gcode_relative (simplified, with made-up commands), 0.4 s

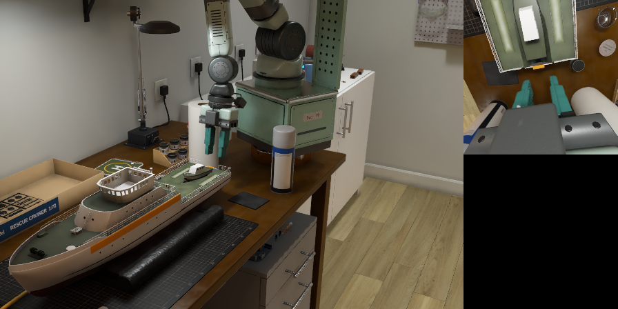R 321 92 117, 15 7 -99, 41 -91 0, 32. Camera 1101 1234 641, -55 -75 -36, -81 58 2

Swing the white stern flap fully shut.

G91 G1 X-0.3 Y0.1 Z26.2 A-0.7 B1.0 C0.0 S81.4
